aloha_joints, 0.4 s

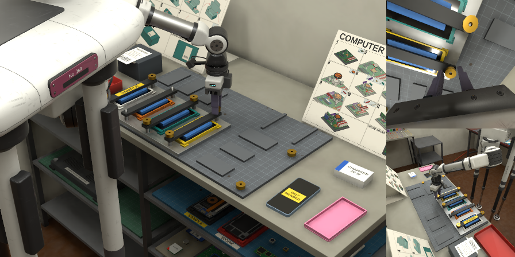R joints -36 111 108 105 74 68 -168, 723 -109 919, 1 0 -100, 96 28 1, 33. Torso joints 671. Base. Camera -774 -891 1929, 73 42 -54, 49 -87 -2
[-0.631, 1.931, 1.890, 1.833, 1.287, 1.185, -2.938, 0.30, 0.671, 0.000, 0.000, 0.000]

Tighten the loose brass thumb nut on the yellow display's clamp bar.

[-0.631, 1.930, 1.889, 1.832, 1.287, 1.185, -2.935, 0.12, 0.671, 0.000, 0.000, 0.000]
